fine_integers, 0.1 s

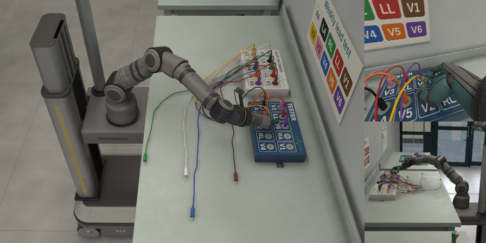R 619 -226 926, 44 64 -63, 83 -56 1, 0, tips 17 32 90, 17 48 91, 5 36 58. Base. Camera 332 -1189 1917, -1 69 -72, 100 1 -1
61907,-22554,92559,-22295,-11960,-10663,0,1652,3178,8966,1702,4801,9093,542,3643,5822,0,0,0

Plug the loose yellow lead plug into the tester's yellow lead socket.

62018,-22419,91386,-22291,-11945,-10591,0,1664,4573,8168,1782,3500,8286,542,3643,5522,-5,3,0
